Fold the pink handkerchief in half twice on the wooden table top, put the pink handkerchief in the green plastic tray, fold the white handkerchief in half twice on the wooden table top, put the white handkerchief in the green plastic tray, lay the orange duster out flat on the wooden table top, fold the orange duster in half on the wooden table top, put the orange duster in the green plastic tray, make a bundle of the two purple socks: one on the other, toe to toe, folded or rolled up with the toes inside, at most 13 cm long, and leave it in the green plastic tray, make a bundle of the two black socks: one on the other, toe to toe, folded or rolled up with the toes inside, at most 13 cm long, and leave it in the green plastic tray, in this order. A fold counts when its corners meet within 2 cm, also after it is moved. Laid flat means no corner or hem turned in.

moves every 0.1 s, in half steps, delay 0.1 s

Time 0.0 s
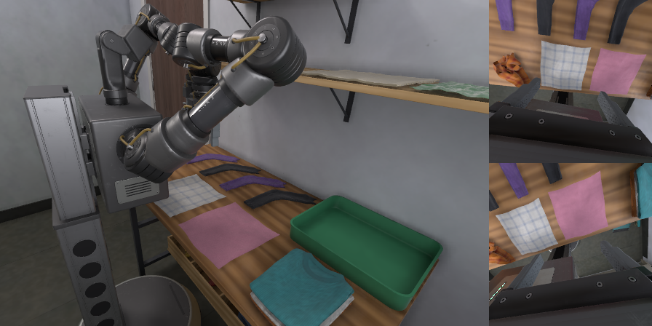C525 R473566435500600500556500417110e515503384 L458566487500600500556500417110e410484533

hold
B496500500
B487500500
B473500500
B460500500
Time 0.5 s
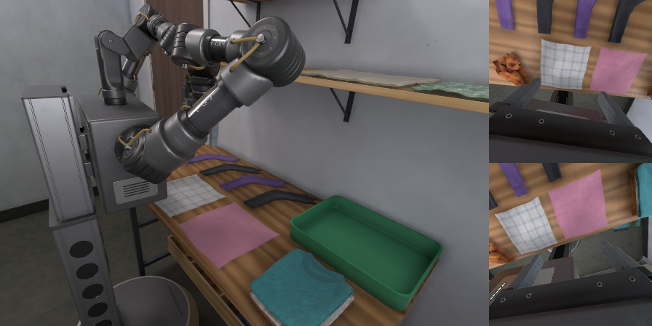C525 R472567434500600500556500417110e513503383 L456567486500600500556500417110e408484532

B449500500
B441500500
B436500500
B435500500
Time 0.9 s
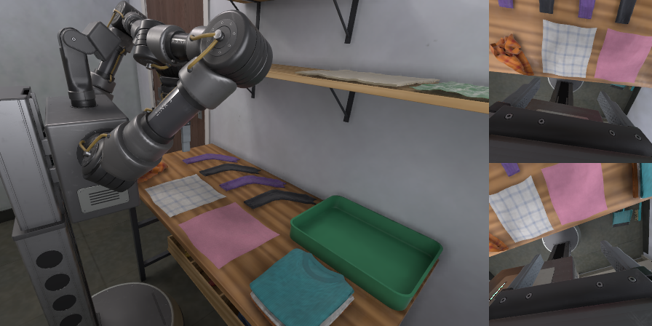C525 R450566419500600500556500417110e491503368 L434566471500600500556500417110e387484517

B436500500
B441500500
B449500500
B460500500
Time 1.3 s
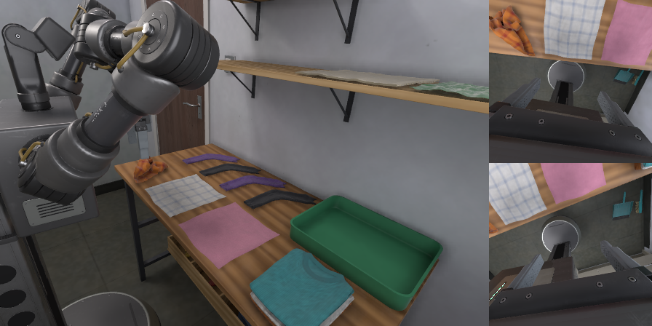C525 R431566406500600500556500417110e475503357 L415566458500600500556500417110e370484506

B472500500
B486500500
hold
hold
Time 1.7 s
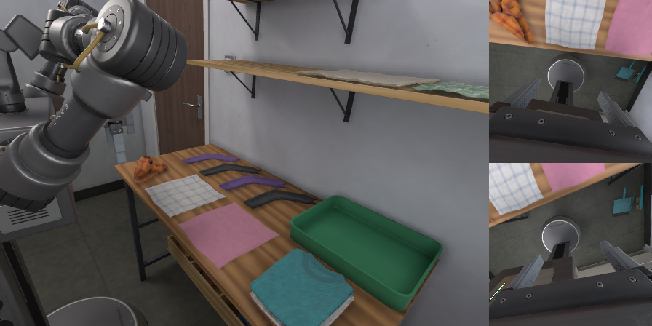C525 R422566400500600500556500417110e464503349 L407566453500600500556500417110e360484499

hold
hold
hold
hold
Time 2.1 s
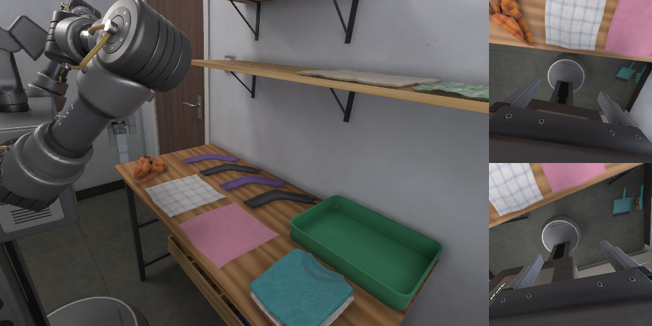C525 R423566401500600500556500417110e464503350 L408566453500600500556500417110e360484499

R502494500 L502496502
R502486502e500486500 L502488502e500486500
R500478500e502476502 L500476500e502476500
R498470500e502466502 L498468498e502466500
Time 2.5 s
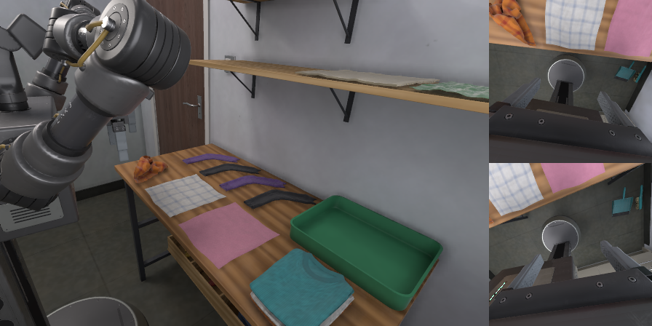C525 R423564401500600500556500417110e464502349 L408564454500600500556500417110e360484499

R498462500e500462500 L498462500e500462500
R500452500e498456500 L500454500e498456500
R500446500e496452498 L500446500e494452498
R500448500e496452498 L500448500e496452498
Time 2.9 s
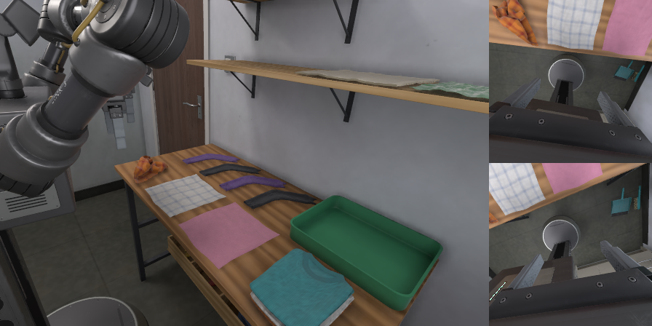C525 R423556401500600500556500417110e464494350 L408556453500600500556500417110e360476499

R498450500e498454500 L498450500e498454500
R500454500e500454500 L500454500e500456500
R500456500e500456500 L500456500e500456500
R500458500e500456500 L500456500e500456500
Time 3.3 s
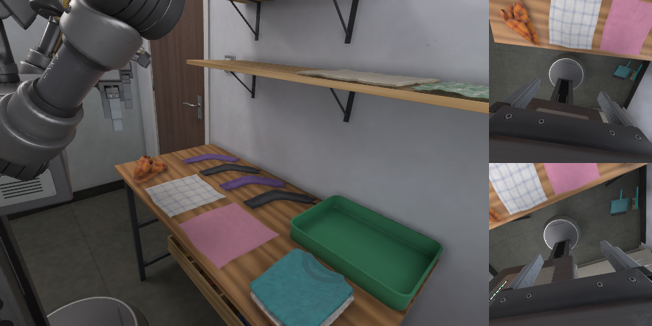C525 R423545401500600500556500417110e464482349 L408545453500600500556500417110e359464499

R500458500e502456502 L500458500e502456500
R500456500e500456502 L500456500e502456500
R500456500e500456500 L500458500e502456500
R500454500e500454500 L500454500e500456500
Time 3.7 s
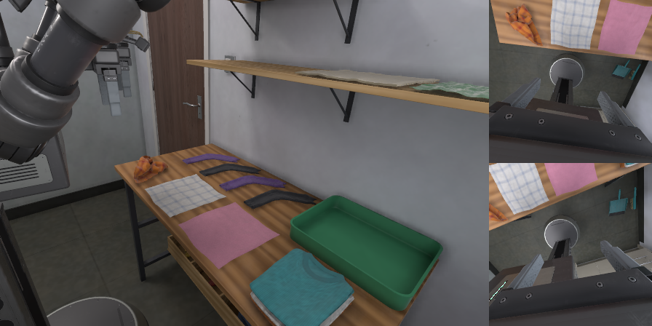C525 R423537401500600500556500417110e464476349 L408537453500600500556500417110e359457499

R500456500e500456500 L500456500e500456500
R500458500e500458500 L500458500e500456500
R500456500e500456500 L500456500e498456500
R500456500e500456500 L500456500e500456500
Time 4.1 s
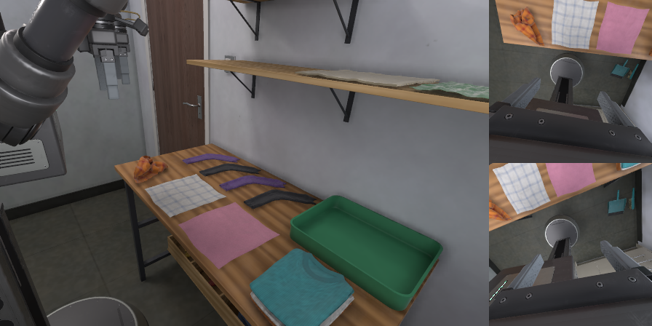C525 R423527401500600500556500417110e464465349 L408527453500600500556500417110e359446499

R498458500e500456502 L498456500e500456502
R498456500e500456500 L498456500e500456502
R500456500e500456500 L500456502e500456500
R500456502e500456500 L500456500e500456500
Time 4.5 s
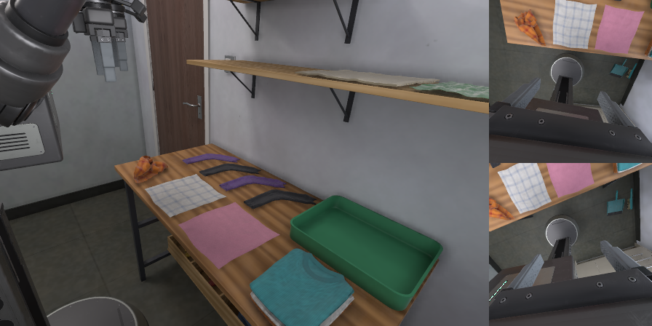C525 R423519401500600500556500417110e464458349 L408519453500600500556500417110e359440499

R500456500e500456500 L500456500e500456500
R500454500e500454500 L500454500e500456500
R500456500e500456500 L500456500e500456500
R500456500e500456500 L500456500e500456500
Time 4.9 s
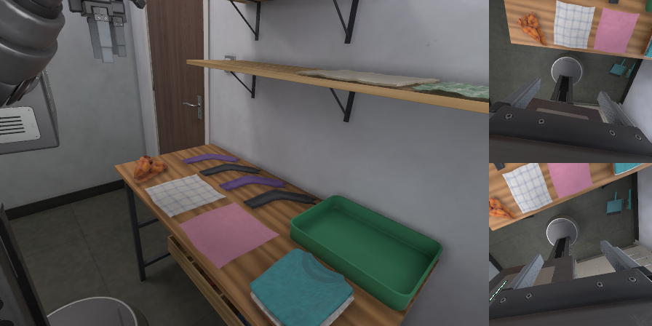C525 R423510401500600500556500417110e464449349 L408510453500600500556500417110e359431499

R500456500e500456500 L500456500e500456500
R500456500e500456500 L500456500e500456500
R498456500e500456500 L500458500e500456500
R498456500e500456502 L500458500e500456500
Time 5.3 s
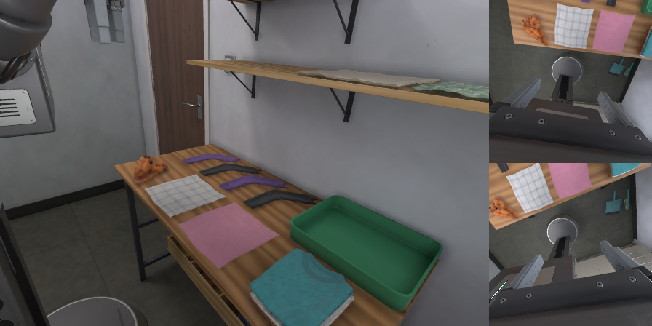C525 R423501401500600500556500417110e464440349 L408501453500600500556500417110e359422499

R500458500e502458502 L498458500e502458502
R500464500e504460502 L498462500e504458502
R500472500e506464502 L500470500e506462504
R500480500e504474500 L500480500e504474502
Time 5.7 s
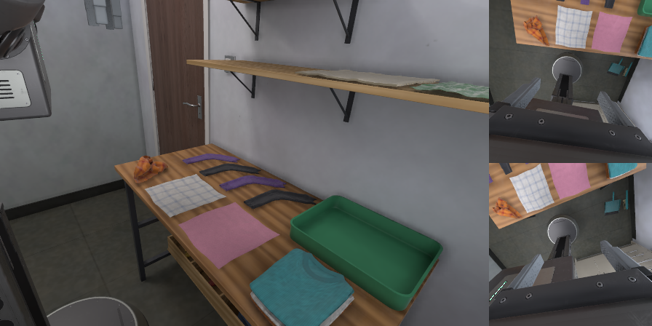C525 R423494401500600500556500417110e464431349 L408493453500600500556500417110e359413499

R500488500e500486500 L500488500e502486502
L500496500
hold
hold
hold
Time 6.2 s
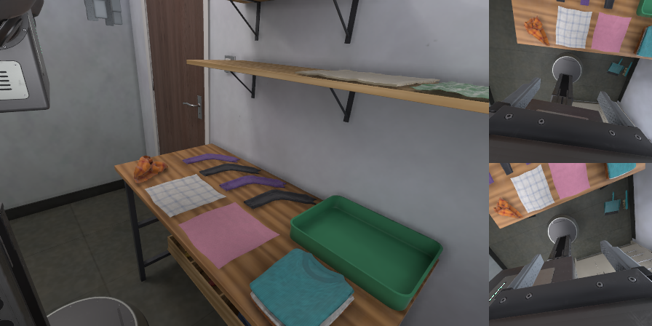C525 R423492401500600500556500417110e464428350 L408492453500600500556500417110e360409499

L500500498
L502504496496498502500
L505510492494498506500
L507516490492498507500
L509520487489496509500e523516510
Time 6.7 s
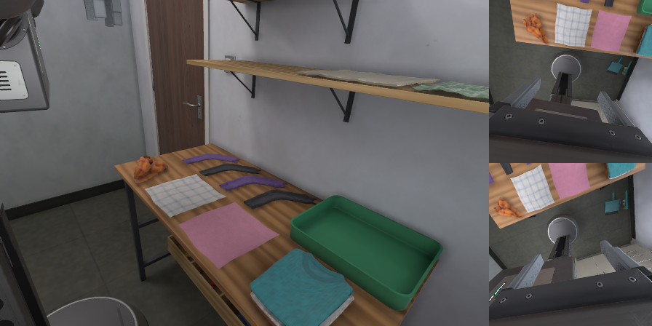C525 R423492401500600500556500417110e464428350 L408492452499600498557499418110e362411500

L509524483487494511500e527520512
L509528479485494513500e535526516
L512532475483494515500e543534521
L512534473481494517500e547540523
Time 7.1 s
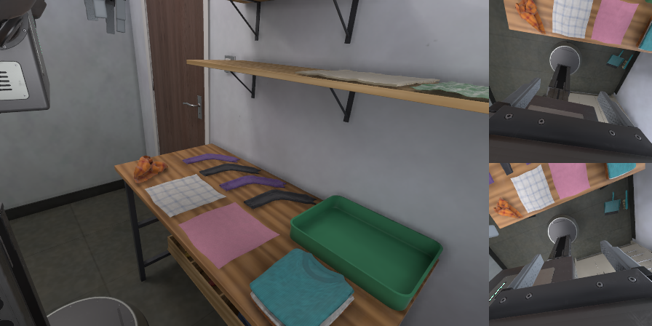C525 R423492401500600500556500417110e464428350 L410497449491599489560497420110e368415502

L514540471479492519500e548548525
L514542467477490521500e552554525
L512546465474490524500e554562526
L513546459472488526500e558570526
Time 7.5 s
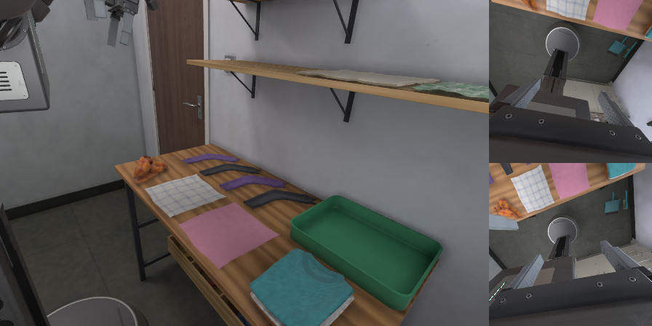C525 R423492401500600500556500417110e464428350 L413506442478593472566493425110e381427508

L511550457472488528500e558578526
L511550455472486530500e559586524
L509554452472486532500e557594524
L507556450470486534500e555604522
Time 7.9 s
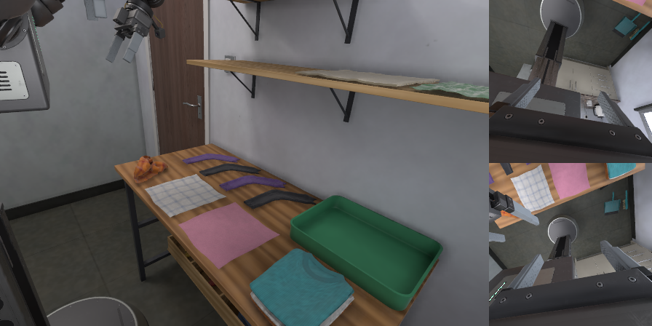C525 R423492401500600500556500417110e464428350 L415515435465582455572493431110e390439511

L505556448470486536500e551610519
L503558448470484538500e547620513
L501556446471486538500e542624507
L496558444471486540500e534630506
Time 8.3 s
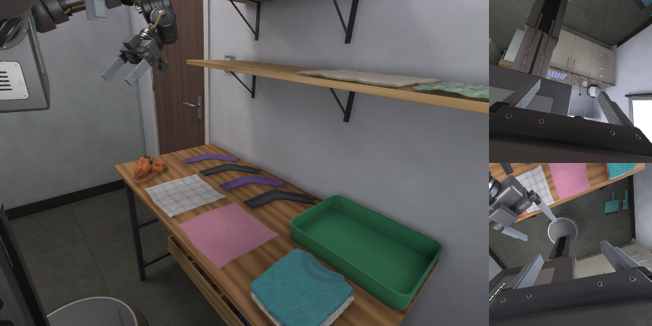C525 R423492401500600500556500417110e464428350 L417526424452560436580499440110e400461514

L492560443471484542500e526638502
L487558449471484548500e514644499
L478556465472484554500e500648504
L471554482476482565500e481654513
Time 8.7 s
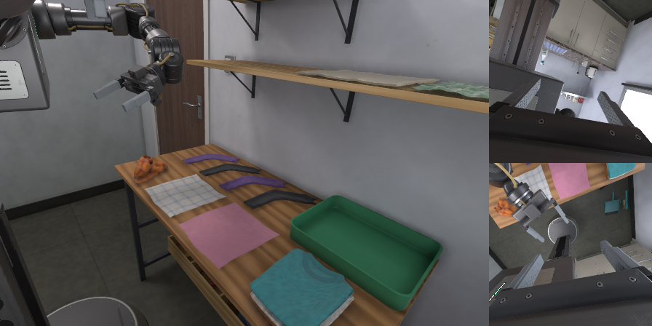C525 R423491401500600500556500417110e465427350 L416538413446530422584513447110e406488514

L476550492481474571500e460650528
L505546488489458571500e442644532
L550548477498440570500e428638533
L590550478508426565500e420624529
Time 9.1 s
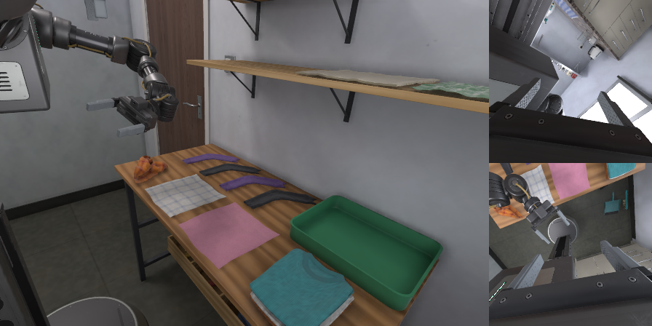C525 R423492401500600500556500417110e464428349 L412549410456495410579545459110e399518518

L609560495516422563500e416610525
L613574521520422565500e412598522
L603594549520424567500e407592516
L587608574518426567500e403584512
